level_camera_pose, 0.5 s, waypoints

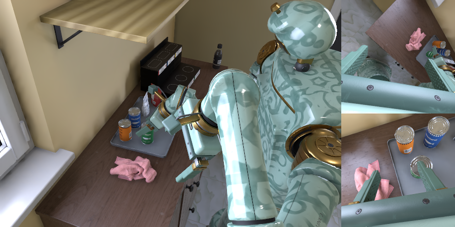R -54 675 754, -58 78 24, 37 0 93, 71. L 38 451 425, -38 90 21, -21 -30 93, 110. Base. Camera 1609, 3 63 78, 100 -5 0
R487669438442578524537500593071 L509613356462590521479470593110 B500500500

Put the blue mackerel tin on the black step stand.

R475671467470585543581499558071
